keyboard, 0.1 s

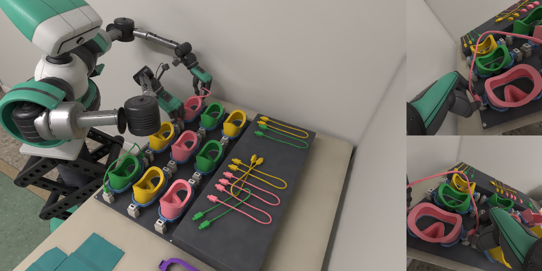R -101 729 916, 18 97 15, 80 -5 -60, 2, tips 15 35 124, 17 59 125, 7 45 63, -10 43 56, -22 41 51. L -6 734 1072, -4 99 -16, -91 3 42, 4, tips 14 -32 124, 16 -56 126, 7 -45 63, -10 -43 56, -22 -42 51. Base. Camera 740, 0 67 74, 100 0 0

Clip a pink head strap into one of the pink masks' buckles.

R> f5 x2 L> x4
